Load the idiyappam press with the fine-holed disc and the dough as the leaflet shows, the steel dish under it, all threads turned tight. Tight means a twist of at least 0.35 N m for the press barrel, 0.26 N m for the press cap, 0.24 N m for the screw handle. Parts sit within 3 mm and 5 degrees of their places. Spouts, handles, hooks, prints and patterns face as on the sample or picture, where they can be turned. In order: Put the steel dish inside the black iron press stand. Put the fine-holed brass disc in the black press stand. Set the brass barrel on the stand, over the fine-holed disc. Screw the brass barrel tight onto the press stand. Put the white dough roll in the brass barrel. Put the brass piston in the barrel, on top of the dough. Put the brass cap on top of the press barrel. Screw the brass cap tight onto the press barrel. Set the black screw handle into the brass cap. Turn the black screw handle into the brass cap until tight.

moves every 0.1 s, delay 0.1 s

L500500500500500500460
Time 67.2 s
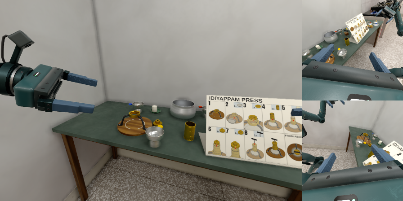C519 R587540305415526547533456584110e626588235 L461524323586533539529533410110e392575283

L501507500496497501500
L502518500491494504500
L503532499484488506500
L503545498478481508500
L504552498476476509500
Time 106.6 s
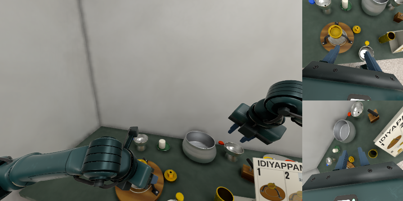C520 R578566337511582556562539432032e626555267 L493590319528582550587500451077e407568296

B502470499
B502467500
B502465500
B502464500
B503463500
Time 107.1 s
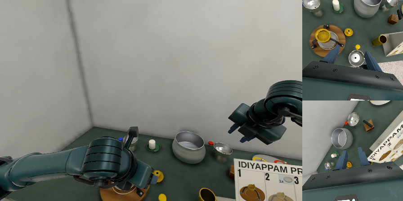C519 R577566337511582556562539432032e626555267 L493590319528582550587500451077e407568296

B503462500
B503462499
B502462499
B502462500
B503463500
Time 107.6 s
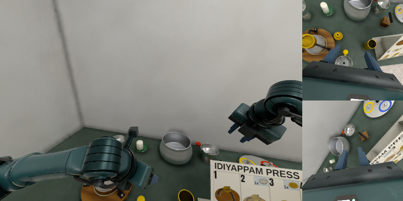C519 R577566337511582556562539432032e626555267 L493590319528582550587500451077e407568296

B503464500
B502465500
B502467500
B502470499
B502472499
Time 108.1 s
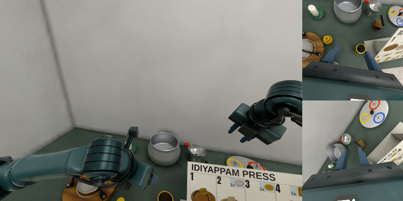C519 R577566337511582556562539432032e626555267 L493590319528582550587500451077e407568296

B502475500
B502478500
B501481500
B501484500
B501488500
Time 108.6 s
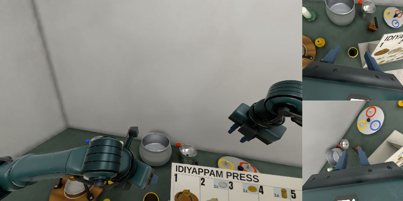C519 R577566337511582556562539432032e626555267 L493590319528582550587500451077e407568296

B501491500
B500495500
hold
hold
hold
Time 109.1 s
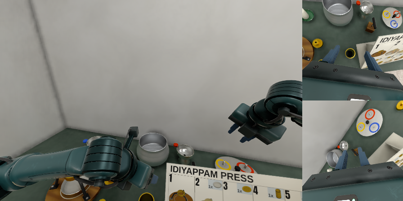C519 R578566337511582556562539432032e626555267 L493590319528582550587500451077e407568296

hold
hold
hold
L499510499498505503500
L499521498496511506500
L498533497494518508500
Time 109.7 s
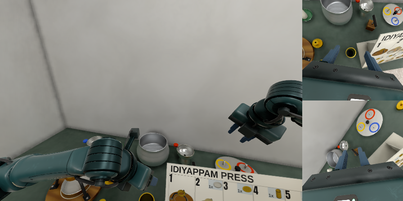C519 R577566337511582556562539432032e626555267 L493594319528585545583502444077e406570295

L497542496492524509500
L497545495492526509500
L497542495492525507500
L498532497494519505500
L498521498496513503500
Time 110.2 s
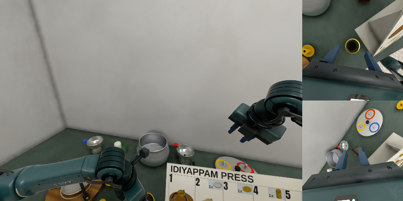C520 R577566337511582556562539432032e626555267 L491616316530593519552501414077e402575291

L499510498498507501500
L500503499
hold
hold
L502508503
L505516505
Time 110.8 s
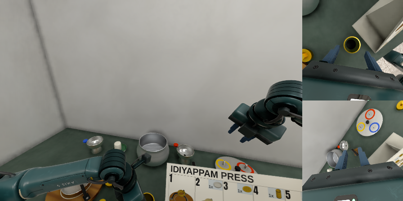C519 R577566337511582556562539432032e626555267 L491619316530594516546500411077e403577291

L507522506
L507523505
L506519503
L505513502
L503508501
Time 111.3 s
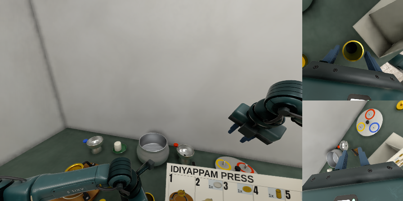C519 R577566337511582556562539432032e626555267 L494630319530594516546500411077e406582291

L502505501
hold
hold
L500499500500500500460
L500500500500500500460
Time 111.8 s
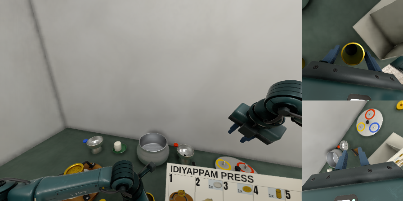C519 R577566337511582556562539432032e626555267 L495632319530594516546500411077e407582291

L500500500500500500460
L500500500500500500460
L500500500500500500460
L500500500500500500490
L500500500500500500490
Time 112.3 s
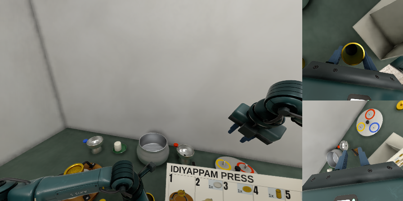C519 R577566337511582556562539432032e626555267 L495632319530594516546500411058e407582291

L500500500500500500490
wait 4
L499490500
L497479501500499500500
L490469505500496500500
L480465507499492501500
L469466512498488502500
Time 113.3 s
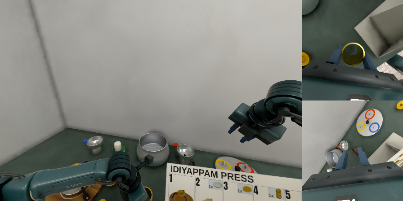C520 R577566337511582556562539432032e626555267 L490620321528594517552500415058e403577291

L462471514498484502500
L459474515499483501500
L459475516499483501500
L458476516499483502500
L457478516499482502500
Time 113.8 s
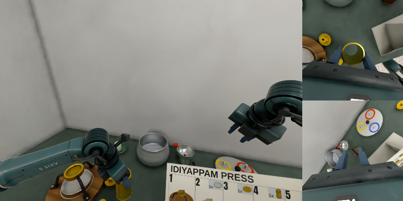C520 R577566337511582556562539432032e626555267 L469606328520596522576499435058e392568285

L456480517499481501500e480484485
L455484518500481501500
L453488518501481501500
L453492517501480501500
L452495518501480501500
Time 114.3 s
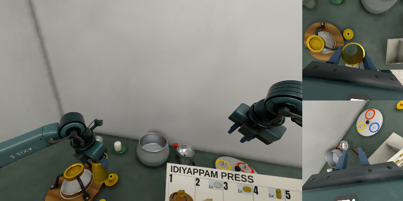C520 R578566337511582556562539432032e626555267 L443598337509596527594500466058e382562277

L452499518501480500500
L452503518502480500500
L453506517503481500500
L455506516503482500500
L459505515503483500500
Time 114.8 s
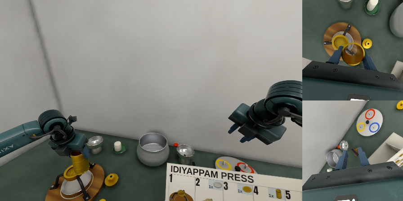C520 R578566337511582556562539432032e626555267 L417600347499595532600500502058e377561269

L469504512502487500500
L480503508502492500500
L490500503501496500500
hold
L501499500
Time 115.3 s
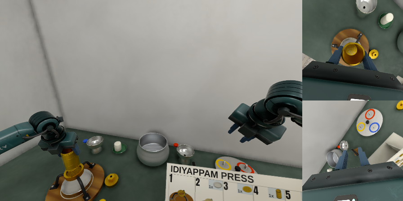C520 R578566337511582556562539432032e626555267 L407601350494594533599500517058e376562267

hold
hold
hold
L502502497501500500500
L503506494502500500500
L503509494
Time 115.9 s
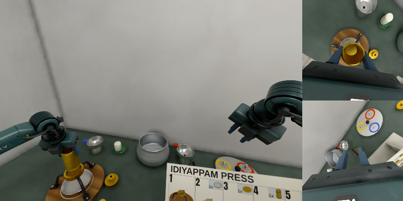C520 R577566337511582556562539432032e626555267 L408603350494594534599500517058e375562266

L502509497
L501509499
L500508499
L500504499
hold
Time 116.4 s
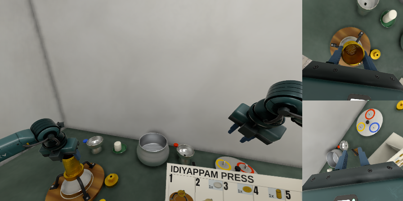C520 R577566337511582556562539432032e626555267 L408607349493593535599501517058e375563265

L502502499500500499500
hold
L501503499500500499515
hold
hold
hold
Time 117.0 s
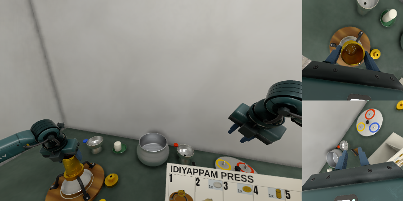C519 R577566337511582556562539432032e626555267 L408608349494593535599500517073e375563265

hold
L500500500498500499500
L500499500495500499500
L499498500492500499500
L499498500489500499500
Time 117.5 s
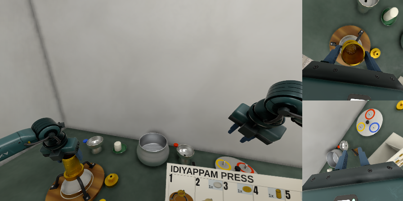C519 R578566337511582556562539432032e626555267 L408607349495596529599500517073e376563267

L499500499487500498500
L500501499486500498500
L500501498486500498500e511496517
L501500499488500499500
L500501499492500499500
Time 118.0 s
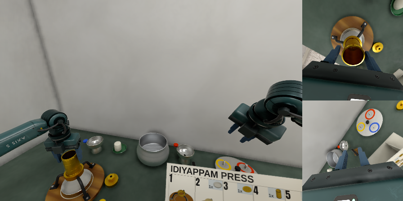C520 R577566337511582556562539432032e626555267 L408607348499600505599500516073e382562276

L500501499495500499500
hold
L500500500
hold
hold
L499500500500488500500
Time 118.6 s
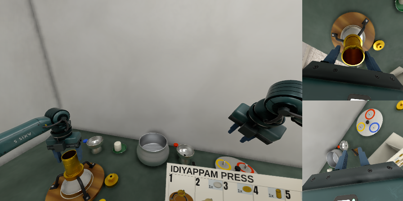C519 R577566337511582556562539432032e626555267 L408607348500600500599500516073e383562278

L500500500500474500500
L500500500500461500500
L500500500501451500500
L500500501501446500500
L500500500501445499500
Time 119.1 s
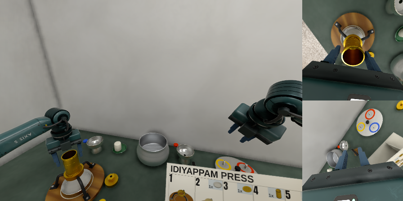C519 R577566337511582556562539432032e626555267 L408607348500600500560500580073e384563278

L500500500501445499500
L500500500500445499500
L501500500500444499500
L500501500500446500500
L500500500501456500500
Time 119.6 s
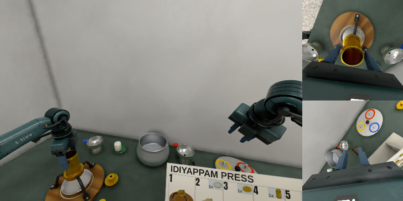C519 R577566337511582556562539432032e626555267 L408608348500600500462500593073e384565278

L500500500501469500500e499499499
L500500500500483500500
hold
hold
L500500500500500500460
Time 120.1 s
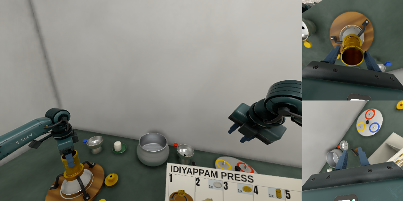C520 R577566337511582556562539432032e626555267 L408608348500600500436500577073e384565278

L500500500500500500460
L500500500500500500460
L500500500500500500460
L499500501500500500490
L499500501500500500490
L499500501501500500490
hold
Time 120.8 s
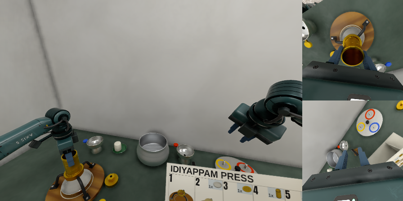C519 R577566337511582556562539432032e626555267 L408608348500600500436500577057e384565278

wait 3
L499500501500517500500
L499500501500535500500
L499500500500547500500
L499500500500553501500
L499499500499555501500
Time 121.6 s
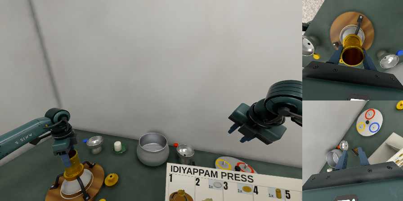C520 R577566337511582556562539432032e626555267 L408608348500600500485500599057e384564278

L499499500499555501500
L499499500499555501500
L499499500499555501500
L499499500499555502500
L499499499499555502500
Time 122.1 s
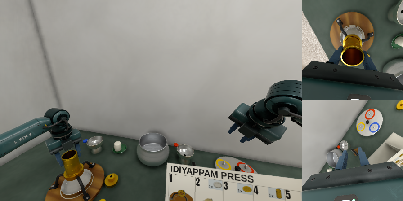C520 R577566337511582556562539432032e626555267 L409608348501600501578499563057e383563278

L499499499499555502500
L499499499500556502500
L498499499500556503500
L498499499500555503500
L498499499500555503500
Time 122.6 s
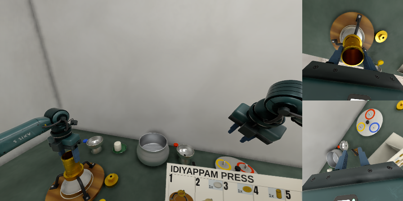C520 R577566337511582556562539432032e626555267 L409608348502600500593498464057e383562278

L498499499501555503500
L498499500501555503500
L498499500501555503500
L497499500501556503500
L497499500502556503500
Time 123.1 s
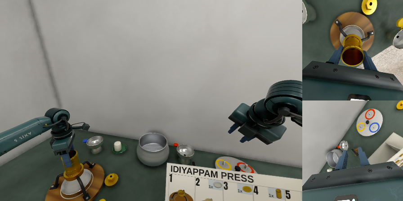C520 R577566337511582556562539432032e626555267 L409608348502600499516498401057e383561278

L497499500502555502500
L498498500502555502500
L498498500501555502500
L498498501501554501500
L498498501501549501500
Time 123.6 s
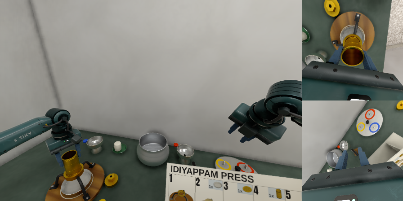C520 R577566337511582556562539432032e626555267 L409608347501600499423500436057e383560278

L498498501501541501500
L498497501501524501500
L498496501501508501500
hold
hold
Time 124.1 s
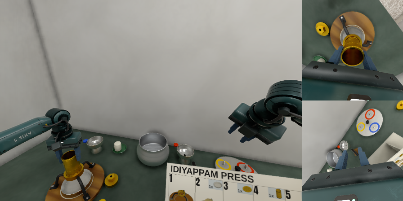C520 R577566337511582556562539432032e626555267 L409608347501600499402501480057e383560278

L498496501501500501510
hold
hold
hold
L501502500
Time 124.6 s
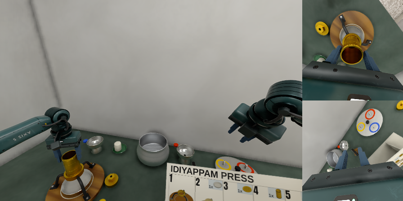C520 R577566337511582556562539432032e626555267 L408607348500600500402500481067e383559278

L501504500
L500505500500492500500
L500503500501478500500
L500501500501464499500
L500500499501453499500
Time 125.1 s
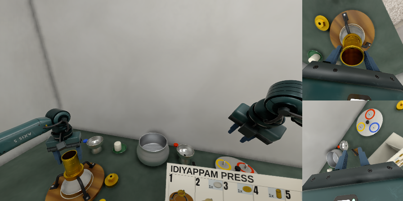C519 R577566337511582556562539432032e626555267 L408608348500600500412500452067e383560278

L500500500500447499500e500499500
L500499500500445500500
L500499500501445500500
L500500500501445499500
L500500500501445499500
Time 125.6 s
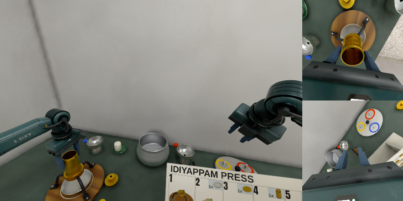C519 R577566337511582556562539432032e626555267 L408608348500600500496500400067e383561278

L500500500500445500500
L500500500500445500500
L500500500501445499500
L500501500501445499500
L500500500501444500500e500500500
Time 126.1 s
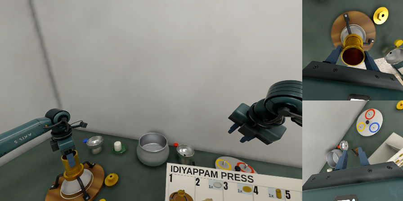C519 R577566337511582556562539432032e626555267 L408608348500600500584500445067e383562278

L500500500501444500500
L500500500501445499500
L500500500501445499500
L500500500500445500500
L500500500500445500500
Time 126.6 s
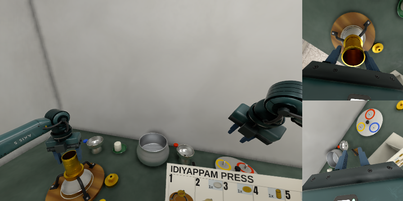C519 R577566337511582556562539432032e626555267 L408609348500600500589500545067e383563278

L500500500501445499500
L501500500501445499500
L500500500501445499500e500499501
L500500500500449500500
L500499500500458500500
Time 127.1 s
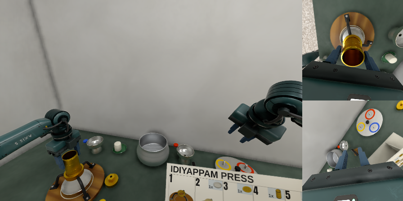C519 R578566337511582556562539432032e626555267 L408609348500600500508500600067e384564278

L500500500500472499500
L500501500500487500500
hold
hold
L500499500500500500460
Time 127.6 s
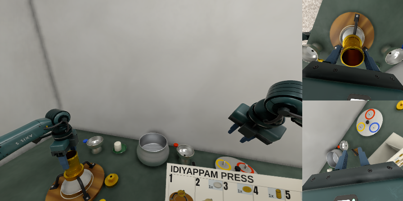C519 R577566337511582556562539432032e626555267 L408609348500600500482500598067e384565278

L500499500500500500460
L500500500500500500460
L500500500500501500490
L500500500500501500490
L500500500500500500490
